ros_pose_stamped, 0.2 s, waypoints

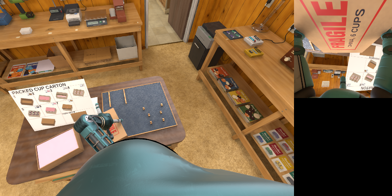R 471 162 129, 51 15 -85, 14 96 25, 148, tips 0 -97 146, 85 49 146, -90 52 140. Base. Camera 98 -16 861, 54 -12 -83, -23 -97 0
pose: {position: {x: 0.4712, y: 0.1618, z: 0.1288}, orientation: {x: 0.101, y: 0.956, z: 0.104, w: 0.256}}
gripper: {position: 0.1478}
thumb: {thumb_x: 0.0000, thumb_y: -0.0970, thumb_z: 0.1459}
index: {index_x: 0.0846, index_y: 0.0489, index_z: 0.1462}
middle: {middle_x: -0.0902, middle_y: 0.0521, middle_z: 0.1397}
base: {forward: 0.0000, left: 0.0000, turn_left: 0.000}

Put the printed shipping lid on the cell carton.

pose: {position: {x: 0.4470, y: 0.1857, z: 0.1445}, orientation: {x: 0.019, y: 0.957, z: 0.123, w: 0.261}}
thumb: {thumb_x: 0.0000, thumb_y: -0.0914, thumb_z: 0.1481}
index: {index_x: 0.0770, index_y: 0.0441, index_z: 0.1507}
middle: {middle_x: -0.0913, middle_y: 0.0523, middle_z: 0.1390}
